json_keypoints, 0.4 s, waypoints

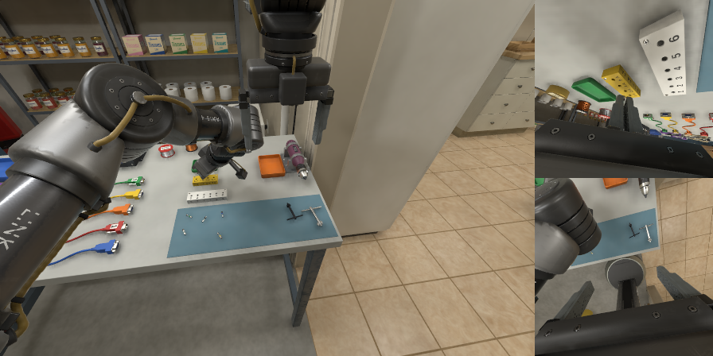R 450 -84 294, 0 0 -100, 0 -100 0, 110. L 683 119 46, 42 48 -77, -75 66 0, 4. Camera 134 -12 488, 74 -10 -66, -14 -99 0
{"right": {"points": [449.5, -84.1, 413.9, 449.5, -18.9, 294.0, 449.6, -148.9, 293.8]}, "left": {"points": [632.3, 60.8, 137.6, 674.0, 126.6, 45.5, 692.0, 110.9, 45.5]}}

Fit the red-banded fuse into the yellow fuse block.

{"right": {"points": [449.3, -84.2, 413.9, 449.3, -19.1, 294.0, 449.4, -149.1, 293.8]}, "left": {"points": [633.0, 61.7, 130.8, 676.1, 126.4, 38.8, 691.5, 113.0, 38.8]}}
